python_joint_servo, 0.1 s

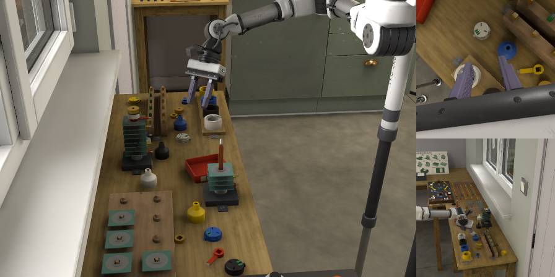R joints 87 93 -102 102 -64 55 -51, 710 -201 88, 29 45 -85, 83 -56 -1, 41. Torso joints 665. Base. Camera 795 1219 737, -7 -87 -48, -100 8 0
arm.servo_j([1.512, 1.615, -1.784, 1.779, -1.124, 0.961, -0.895])
arm.gripper.move(0.041)
torso.move(0.665)
base.move(0.000, 0.000, 0.000)

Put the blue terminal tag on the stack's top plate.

arm.servo_j([1.459, 1.560, -1.746, 1.536, -1.056, 1.153, -1.199])
arm.gripper.move(0.039)
